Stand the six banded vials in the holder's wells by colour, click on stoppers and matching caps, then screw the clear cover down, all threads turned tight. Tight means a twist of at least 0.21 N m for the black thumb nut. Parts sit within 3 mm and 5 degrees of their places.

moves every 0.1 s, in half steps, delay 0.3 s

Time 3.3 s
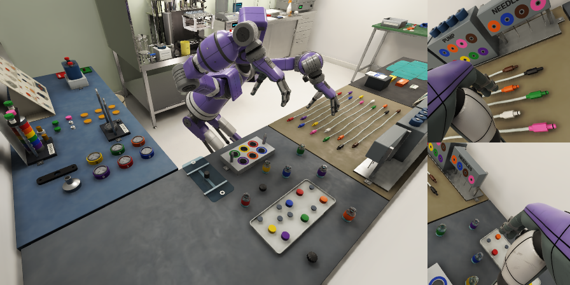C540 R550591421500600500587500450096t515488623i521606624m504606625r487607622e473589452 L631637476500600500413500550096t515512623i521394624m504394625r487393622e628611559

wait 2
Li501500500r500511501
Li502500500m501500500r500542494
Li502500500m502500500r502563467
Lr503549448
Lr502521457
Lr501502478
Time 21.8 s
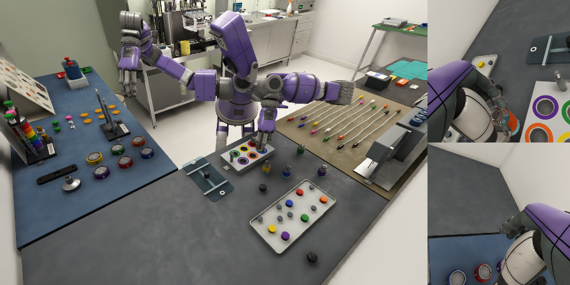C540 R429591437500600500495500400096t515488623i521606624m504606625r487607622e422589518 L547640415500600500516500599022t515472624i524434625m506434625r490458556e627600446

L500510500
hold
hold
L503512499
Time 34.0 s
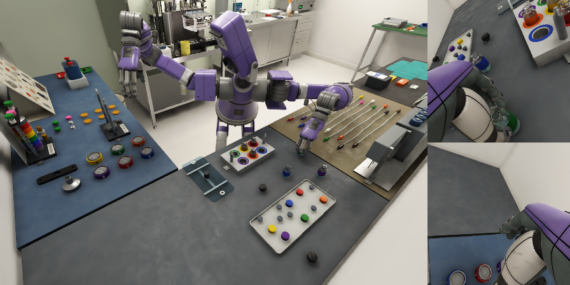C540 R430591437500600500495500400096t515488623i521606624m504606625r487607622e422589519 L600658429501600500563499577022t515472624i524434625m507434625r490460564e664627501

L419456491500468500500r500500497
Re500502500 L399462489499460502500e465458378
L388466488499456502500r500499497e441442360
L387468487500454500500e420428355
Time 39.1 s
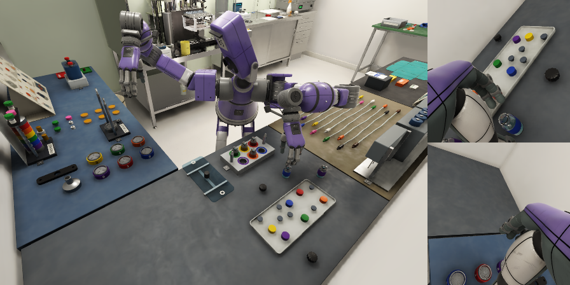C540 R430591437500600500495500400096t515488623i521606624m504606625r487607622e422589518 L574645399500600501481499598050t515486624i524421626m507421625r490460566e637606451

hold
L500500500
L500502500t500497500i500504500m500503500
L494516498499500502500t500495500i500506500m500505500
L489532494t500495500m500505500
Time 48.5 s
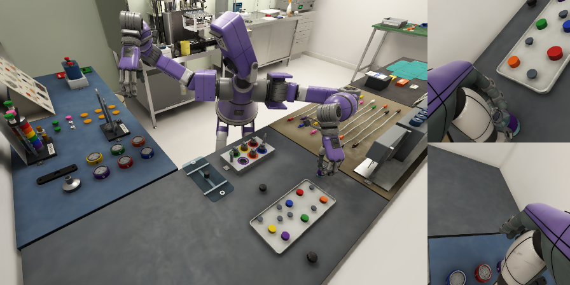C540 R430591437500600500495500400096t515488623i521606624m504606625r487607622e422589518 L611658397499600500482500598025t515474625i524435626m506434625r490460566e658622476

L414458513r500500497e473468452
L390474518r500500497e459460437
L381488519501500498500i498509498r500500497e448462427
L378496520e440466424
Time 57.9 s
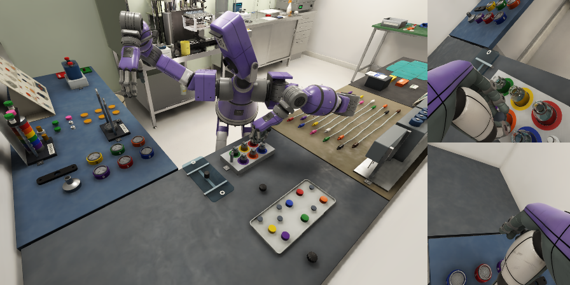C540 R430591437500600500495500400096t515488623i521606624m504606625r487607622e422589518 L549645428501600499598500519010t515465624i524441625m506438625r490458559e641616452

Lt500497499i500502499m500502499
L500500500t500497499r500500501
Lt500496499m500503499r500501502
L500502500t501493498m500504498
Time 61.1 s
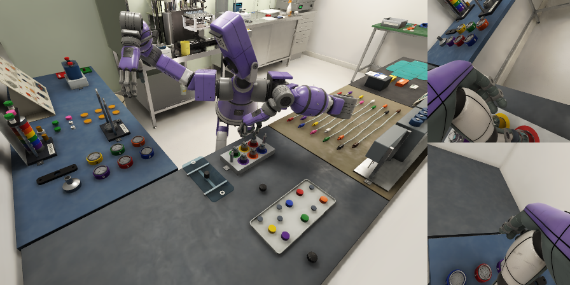C540 R430592437500600500495500400096t515488623i521606624m504606625r487607622e422589518 L541648437501600500600499500029t515475624i524431625m506430625r490460566e635616447

L500526500
L503526499t499504501
Lt499505502
hold
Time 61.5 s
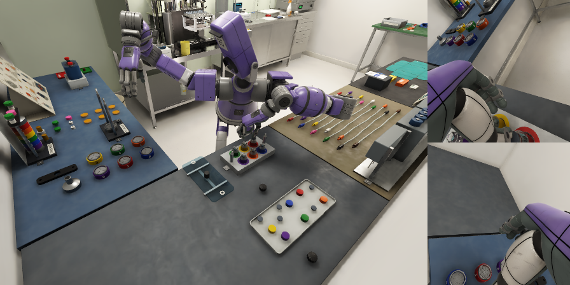C540 R430591437500600500495500400096t515488623i521606624m504606625r487607622e422589518 L540648437501600499600499500027t516473623i524431625m506430625r490460566e635616446

Lt499506502
Lt499507502
L503520499t498511502i500496500m500497500
L507496490501498503500t498513502m500496500
L519472474500494500500t498514502m500497500
L536470444499482502500
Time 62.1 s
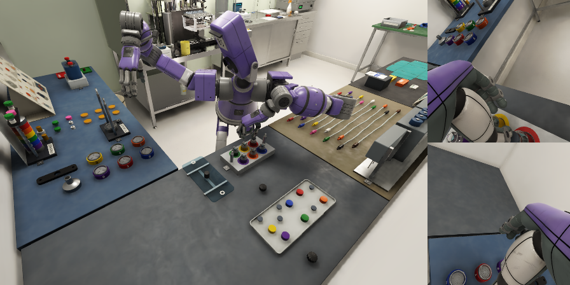C540 R430591437500600500495500400096t515488623i521606624m504606625r487607622e422589518 L540648437502600499600498500027t516473623i524431625m506430625r490460566e635616446

L553484418499470502500t501498499e530502526
L565504401499462502500t501495499e531508527
L569510394499460502500t501495499e528510525
L567514395500462500500e518510516
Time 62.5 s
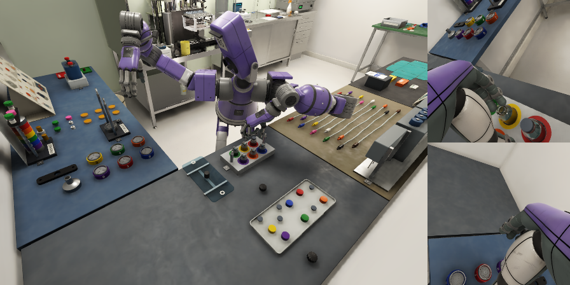C540 R430591437500600500495500400096t515488623i521606624m504606625r487607622e422589518 L545644429501600500600499509044t514486625i524427625m506427625r490460566e636616447

L567514395498462499500
L567514395498460499500
L567514395500460500500
L567514393500460500500
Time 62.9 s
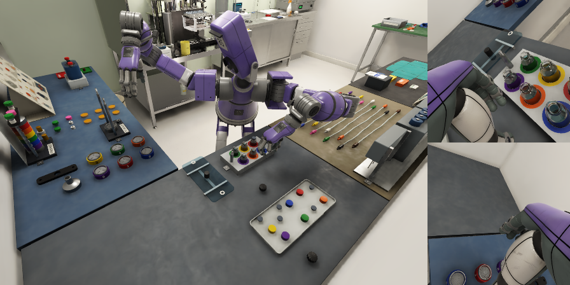C540 R430591437500600500495500400096t515488623i521606624m504606625r487607622e422589518 L559646407500600501593499536038t515480624i524427625m506427625r490460566e642618452

L567514393498460499500e486498485
L567512393498460499500e481496481
L567512395498460499500e474496475
L562514402498464499500e472502475
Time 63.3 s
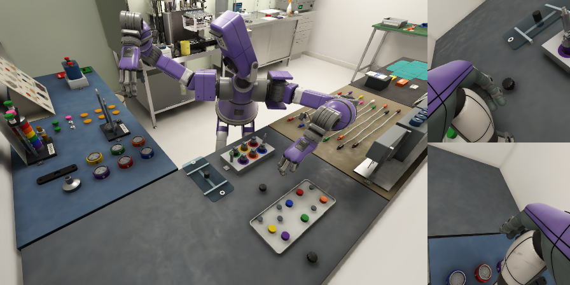C540 R430591437500600500495500400096t515488623i521606624m504606625r487607622e422589518 L573649385500600501579499562038t515480624i524427625m506427625r490460566e641620451

L555510412498468499500e469502473
L541506431498474499500e470496476
L525504453498482499500
L512504476498490499500
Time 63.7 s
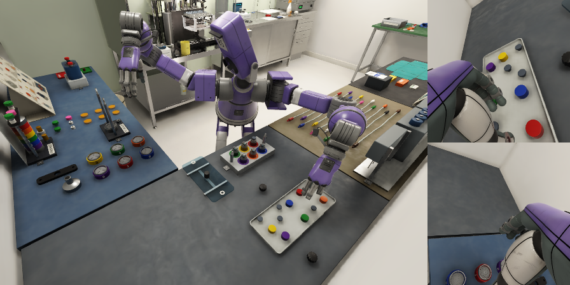C540 R430592436500600500495500400096t515488623i521606624m504606625r487607622e422589518 L587652364500600501559499581038t515480624i524427625m506427625r490460566e637620447

L503502490
hold
hold
hold
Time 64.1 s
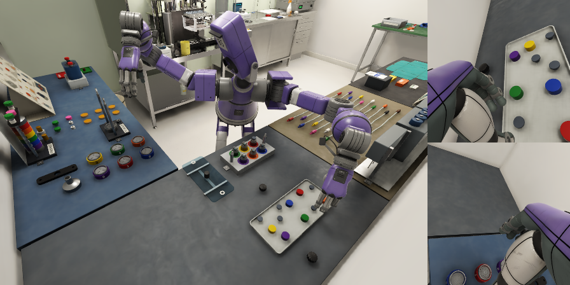C540 R430591437500600500495500400096t515488623i521606624m504606625r487607622e422589518 L592653355500600501550499587038t515480624i524427625m506427625r490460566e632619443

hold
L495512503t500496500i499505500m500505500
L488524505
L486538506t500496500i500504500m500505500
L488540505498500499500t500499500i501500500m500501500
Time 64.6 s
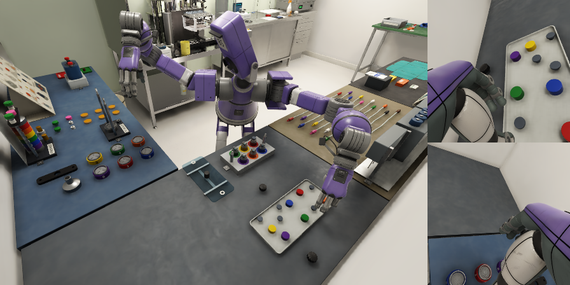C540 R430591437500600500495500400096t515488623i521606624m504606625r487607622e422589518 L592653355500600500550500587038t515480624i524427625m506427625r490460566e632619443

L495536503t500495499i500502499m500503499
L497526501t500499500i500501500m500501500
L497516501t500497500i499502500m500502500
Lt501490498i499505499m500505498r500500498
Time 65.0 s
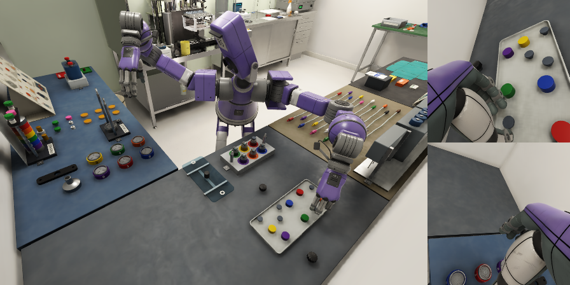C540 R430591437500600500495500400096t515488623i521606624m504606625r487607622e422589518 L590660356500600500550500587029t515476624i524432625m506432625r490460566e633622443

Lt500498500i500501500m500501500r500500501
Lt500503501i501498501m500497501r500500501
Lt499504501i501498501m500499501
Lt500497500i500504500m500504500
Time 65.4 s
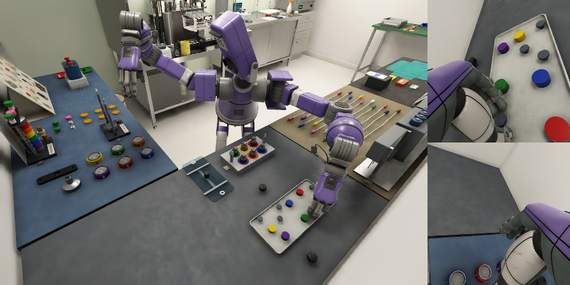C540 R430591437500600500495500400096t515488623i521606624m504606625r487607622e422589518 L589664356500600499550500587021t515471624i523435625m506435625r490460565e633624444

L503500499t500495500m500505500
L503500499500498500500i500505500m500504500
Li500501500m500501500
Lt501491497i499504498m500504498r500500498
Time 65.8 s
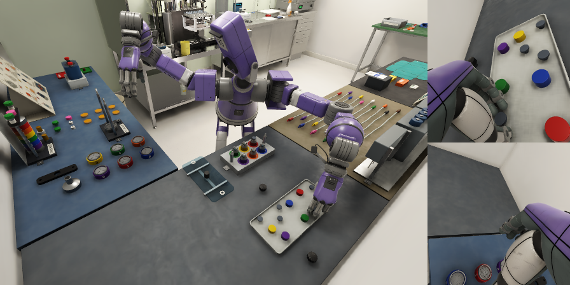C540 R430591437500600500495500400096t515488623i521606624m504606625r487607622e422589518 L589664356500600499550500587021t515472624i524435625m506436625r490460566e633624444

Lt502483494i498508497m499508496r500500497
Lt502481493i498509497m499509496r500500497
L497484503t501483494i499510497r500500497
L493462508r500500497
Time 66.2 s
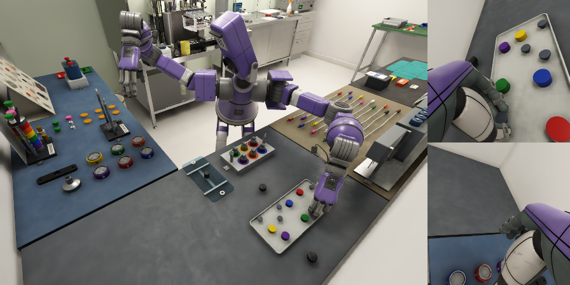C540 R430591437500600500495500400096t515488623i521606624m504606625r487607622e422589518 L590664356500600499549500587013t515467624i524439625m506439625r490460566e633624444

L478450531500498500500r500500497
L457452558500496500500r500499497e519470519
L441464580502494501500e523472522
L429474593502494501500r500499497e524476524
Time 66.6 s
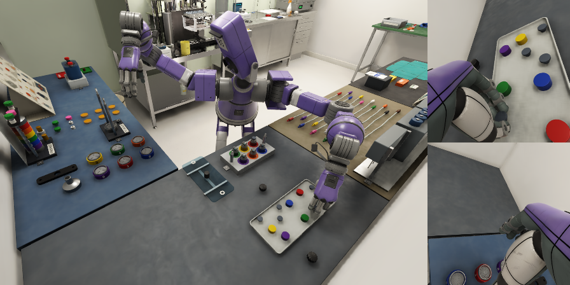C540 R430591436500600500495500400096t515488623i521606624m504606625r487607622e422589518 L589660357500600499549500587009t515465623i524440625m506441624r490460561e633623444

L427486599503494499500
L425484598500494500500
L428484597502494501500r500499499
L427484599502494501500
